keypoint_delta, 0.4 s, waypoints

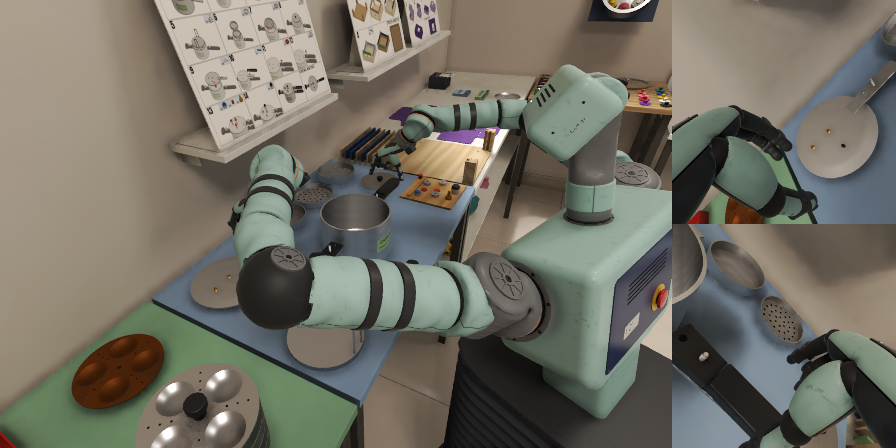R 123 546 1059, 0 100 0, -87 0 50, 61, tips 12 -10 103, 13 89 104, 5 37 62. L -198 469 659, 0 100 0, 88 0 -48, 44, tips 12 -11 105, 17 -67 105, 3 -68 105. Base. Camera 685, -3 56 83, 100 5 0

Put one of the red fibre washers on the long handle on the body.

R529501515479499511524499491t500517491i500482490m500500500 L500500500496500502504500498t500500500i500501500m500500500 B500500500
